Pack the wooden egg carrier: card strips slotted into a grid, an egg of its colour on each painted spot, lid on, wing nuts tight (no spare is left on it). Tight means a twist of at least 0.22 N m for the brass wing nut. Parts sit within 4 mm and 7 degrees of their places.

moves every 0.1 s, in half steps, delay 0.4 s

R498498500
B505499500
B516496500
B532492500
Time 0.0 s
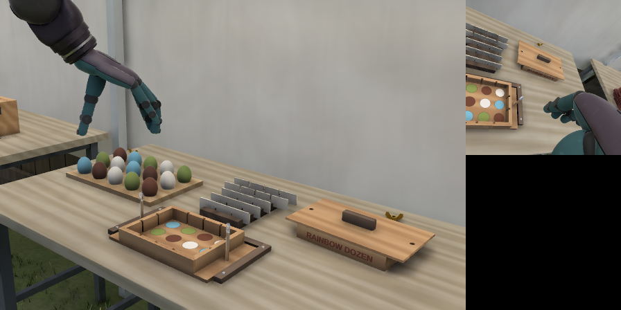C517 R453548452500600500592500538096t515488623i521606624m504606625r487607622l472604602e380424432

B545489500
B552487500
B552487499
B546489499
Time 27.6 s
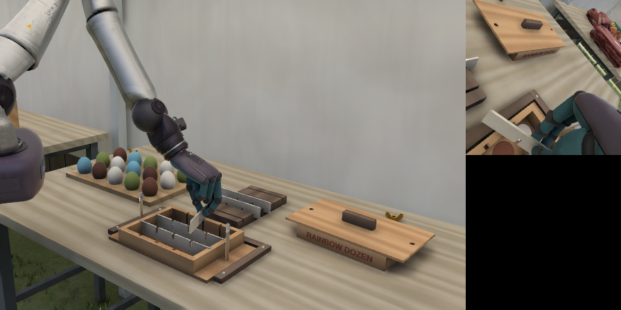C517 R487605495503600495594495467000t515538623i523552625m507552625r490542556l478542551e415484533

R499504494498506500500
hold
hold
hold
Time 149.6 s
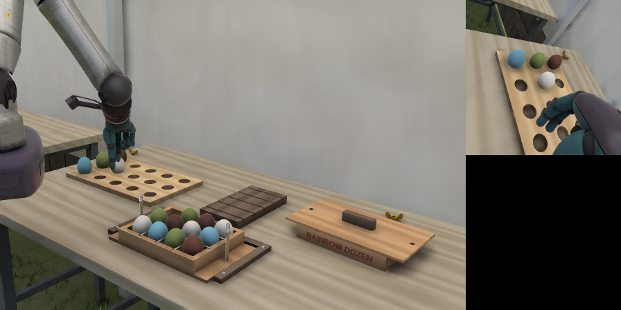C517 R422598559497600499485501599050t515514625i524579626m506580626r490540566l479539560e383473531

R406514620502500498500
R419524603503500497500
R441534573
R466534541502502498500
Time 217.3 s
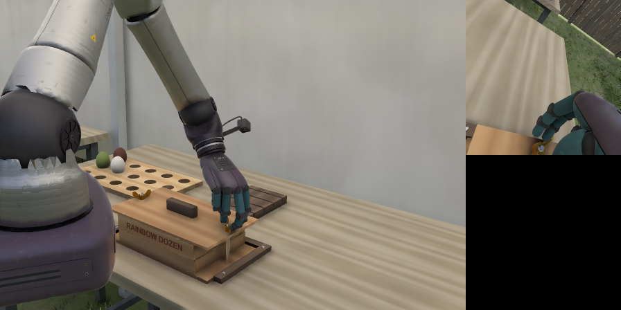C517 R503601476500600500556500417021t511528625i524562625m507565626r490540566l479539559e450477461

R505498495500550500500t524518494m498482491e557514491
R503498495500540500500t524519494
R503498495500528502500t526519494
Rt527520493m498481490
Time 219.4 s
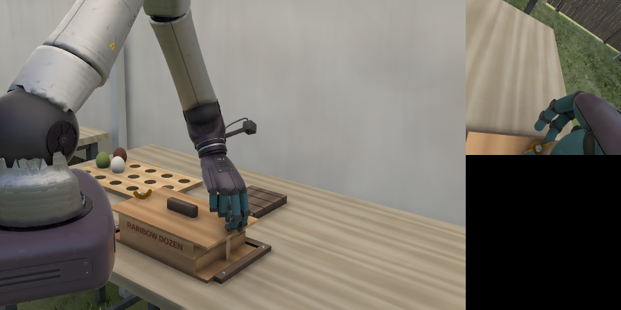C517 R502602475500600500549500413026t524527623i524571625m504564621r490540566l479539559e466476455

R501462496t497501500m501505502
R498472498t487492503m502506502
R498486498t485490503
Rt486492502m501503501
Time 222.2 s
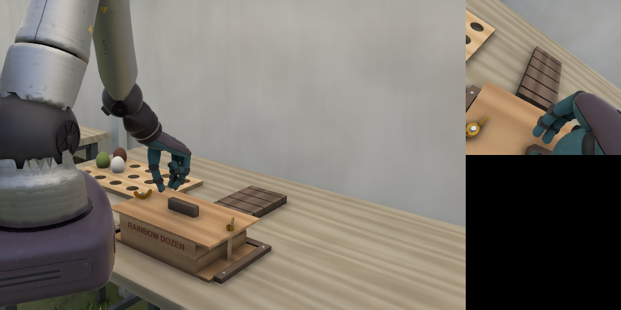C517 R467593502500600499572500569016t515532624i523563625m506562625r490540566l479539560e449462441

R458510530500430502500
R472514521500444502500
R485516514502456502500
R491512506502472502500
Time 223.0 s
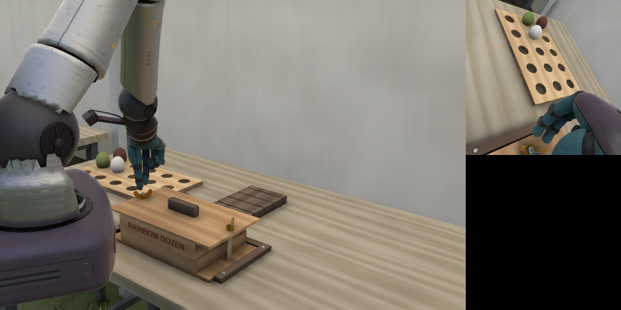C517 R450596514501600499491501600017t515531624i523563626m506563625r490540566l479539560e468468443

hold
R500500498500516500500
R500500500500530500500
R500506500500542500500
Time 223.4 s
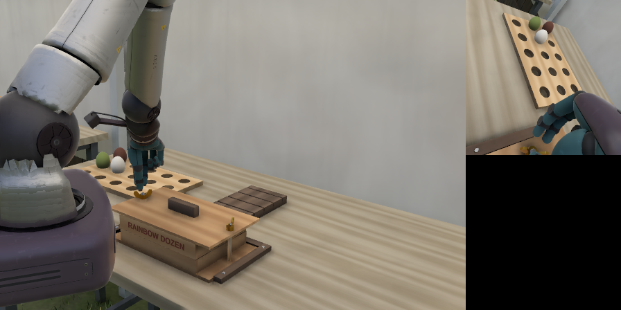C517 R450597514500600500487500599017t515531624i523563626m506563625r490540566l479539560e472470443

R500514500500542500500
R502520498500530500500
R501522496500518500500
R501516496502522498500e483508522
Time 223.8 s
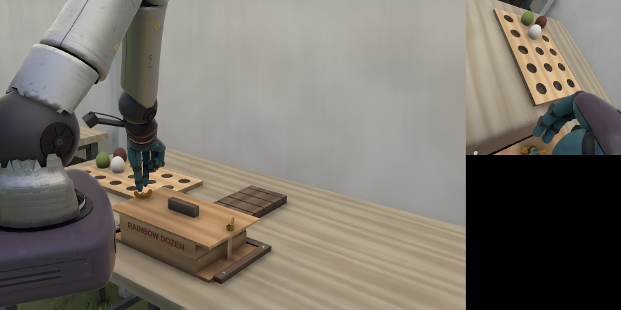C517 R450597514500600500497500600017t515531624i523563626m506563625r490540566l479539560e469470444

R500508498500532498500
R500502498500542498500
R498498500500546500500
R500498500500546500500
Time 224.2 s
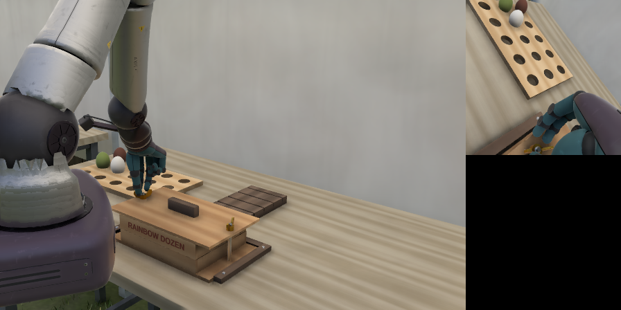C517 R450600514499600500515500599017t515531624i523563626m506563625r490540566l479539560e462470448

R500498500500546500500
R500498500500546498500
R500498500500548498500t502502500
R502500498500548500500t504503500
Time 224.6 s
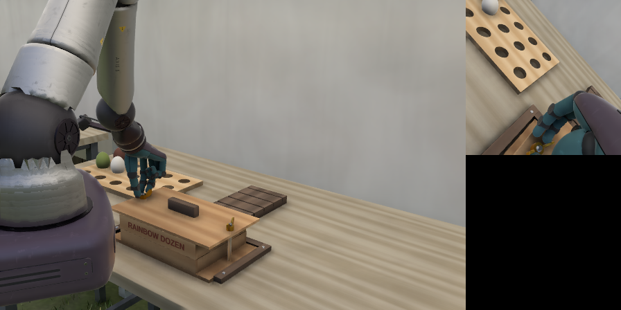C517 R450601514500600500538500593018t514530624i523563626m506563625r490540566l479539560e454470452

R502500498500548500500m500498500
R502500498500548500500t506504500
R502500498500548498500t506504499
R502500498500546500500t506505499
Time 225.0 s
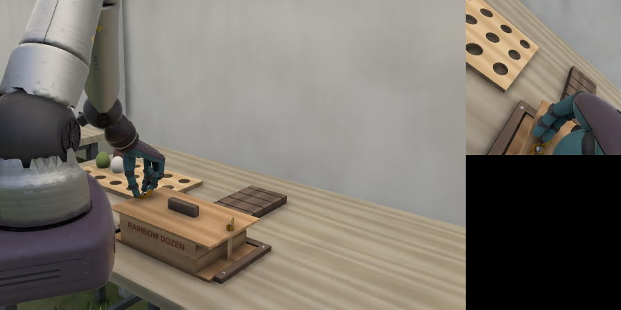C517 R450601515500600500561500579020t512528625i523563626m506564626r490540566l479539560e446470454

R502500498500546500500t506505499m499497499
R502500500500548500500t507505499
R502498500500548500500
R502498500500548500500t507506499
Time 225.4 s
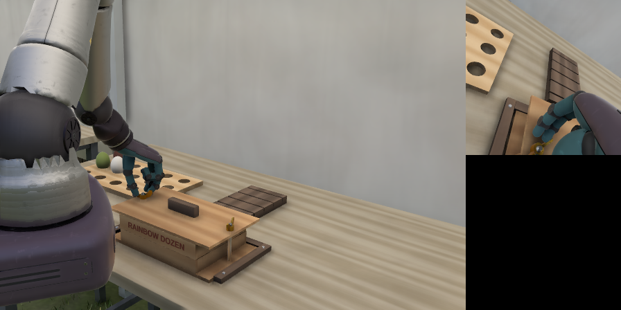C517 R450601515500600500581500559020t513529625i523563626m507564626r490540566l479539560e443471456

R502500498500548500500m499497498
R502500498500548500500t508506498m499496498
R502500498500548500500t508507498
R502498498500548500500t509507498
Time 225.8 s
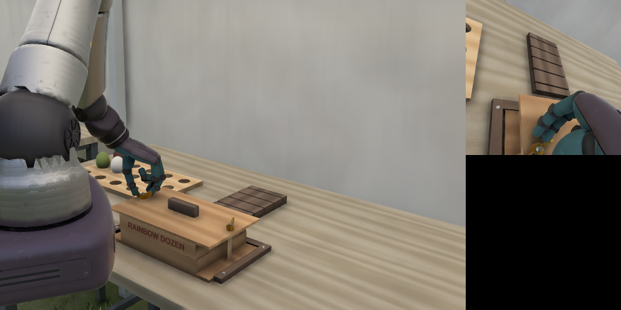C517 R451601515500600500594500535019t513529625i523563626m507564626r490540566l479539560e442474459

R502498498500548500500m499495498
R502498498500548500500t509508499
R502498500500548500500t510508499m499494498
R502498500500548500500
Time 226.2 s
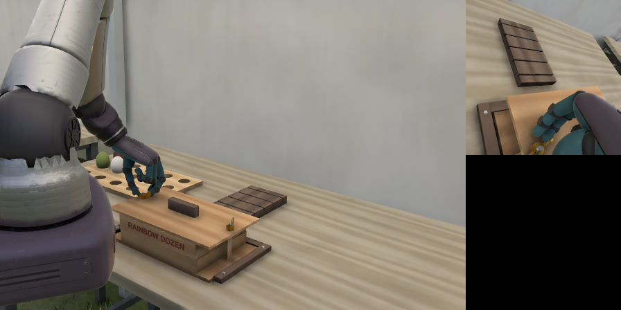C517 R451601515500600500600500508020t513529624i523563626m507564626r490540566l479539560e442477462

R502498498500550500500t512509498m498493498
R503500497500550500500t513509498e499524521
R503500497500546500500t515510498m498492497
R502500498500534500500m498491497
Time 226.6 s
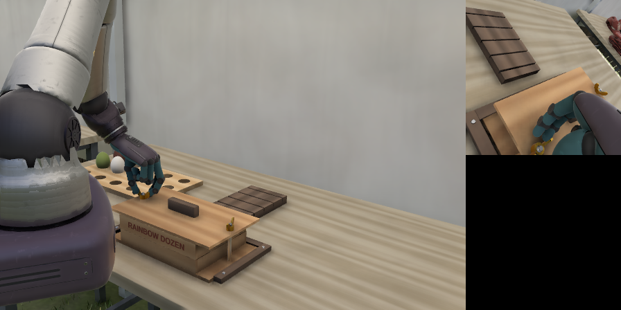C517 R451601515500600500598500482020t511529625i523563626m507565626r490540566l479539560e443480465

Rt517511497
Rt518512497
Rt519512497m498490496
hold
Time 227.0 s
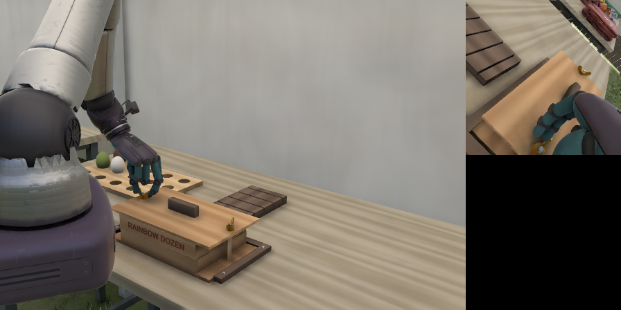C517 R452601515500600500591500459021t510529624i523563626m507565626r490540566l479539560e443483468

Rt520513496m498489496
R502498498500512500500t521514496
R502498498500526500500t522514496m498488496
R503498497500540500500t522514495
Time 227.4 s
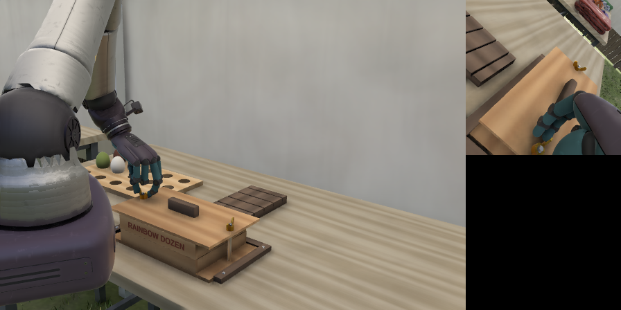C517 R452601515500600500588500453021t510529624i523563626m507565626r490540566l479539560e443484469

R503500497500546500500t523515495m497488495
R503500497500548500500m497487495
R503500497500550502500t524516495
R503500497500550502500t525517494m498487494e530526514
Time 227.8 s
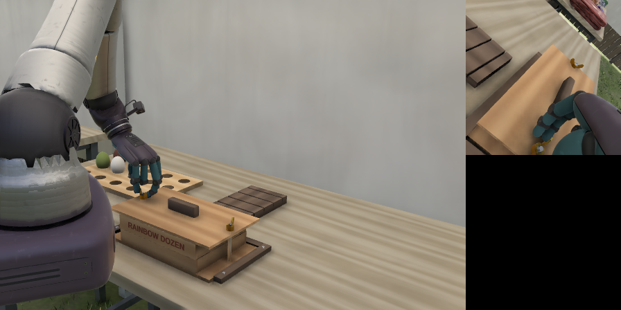C517 R452601515500600500585500447020t511529624i523563626m507565626r490540566l479539560e443485469

R503500497500550502500t526517494m498486494e542530513
R503498497500550500500t527518493e550532511
R505498497500552500500t527519493e554532510
R505498497500544500500m498485493
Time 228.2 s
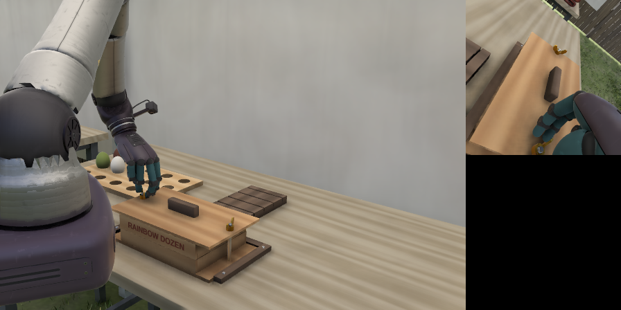C517 R452601515500600500569500427021t510528624i523563626m506565626r490540566l479539560e445488471

R503498497500532502500t528520493
Rt529521493m498484493
Rt529521492
Rt529522492m498484492
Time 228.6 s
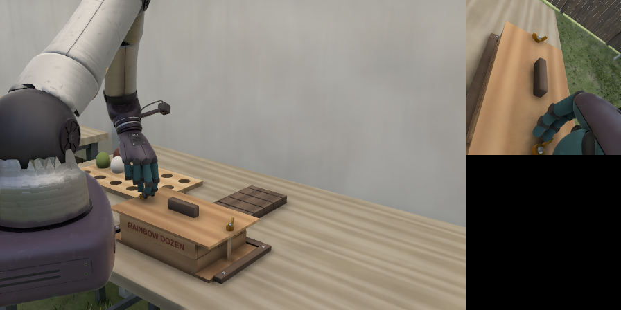C517 R453601515501600500548499412021t509528624i523563626m506565626r490540566l479539560e452492473

Rt529523492m499483492
R502498498500504502500t529518492i500506500m498489493
R500498498500490502500t529514493i500508500m498493493
R497498497500476500500t528513493m497494493
R497496497500464500500t527511493m497494494
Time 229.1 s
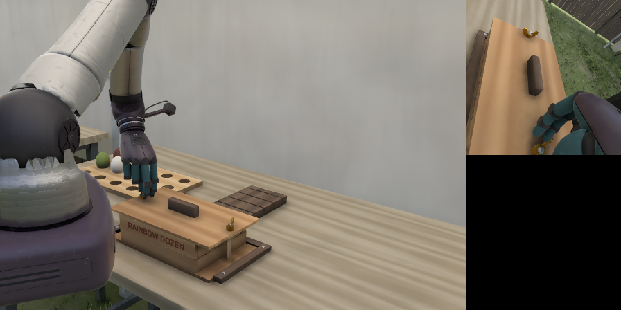C517 R453601515501600500542499409021t508528624i523563626m506565626r490540566l479539560e455494473

R499496496500458500500t526510495m497494496
R500494498500454500500t524508496m497495497
R502494498500454500500t522507497m497496498
R502492502500458500500t519506497m498497499
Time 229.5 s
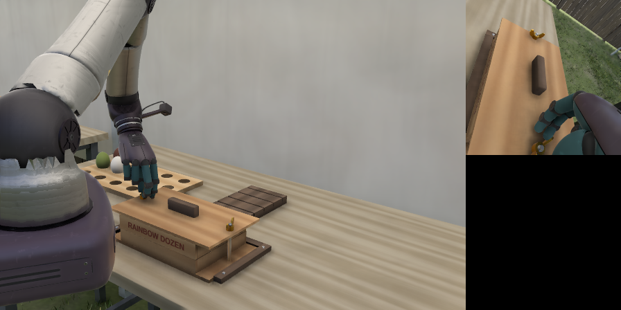C517 R452602515500600500551500414024t512529623i523570626m507567624r490540566l479539560e454493473

R503490503500464500500t516504498m498499500
R505484503500472500500t514504498m499500500
R505476503502482500500t512503498m500501500
R502468498500490500500t504501499m501503501
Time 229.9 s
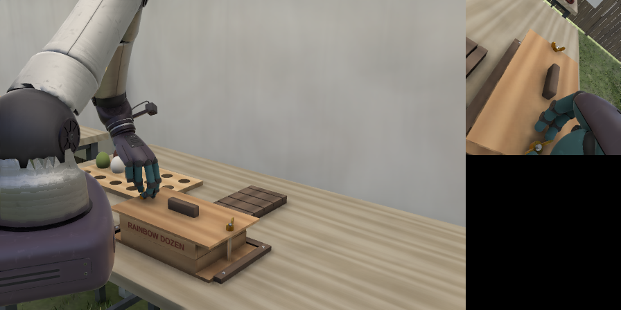C517 R451602514500600500570500429024t520529623i523571626m505566622r490540566l479539560e452490472

R498462498t488493503m502505502
R498470498t483492503m503504502
Rt485493503
Rt489497501m501501501
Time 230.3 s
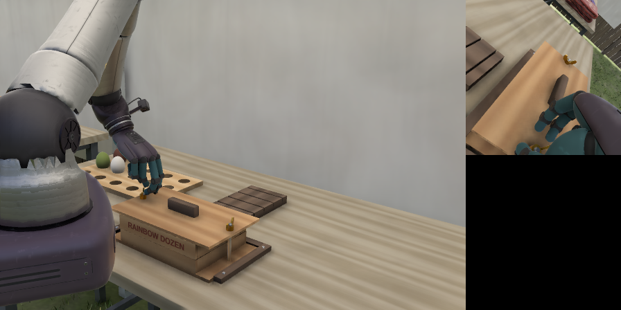C517 R452599515500600500582500443023t536531621i523571626m503566623r490540566l479539560e452487470

hold
hold
R499480494500484500500t499489500i500512500m500511500
R500460490500466500500t500487500i500514500m500513500
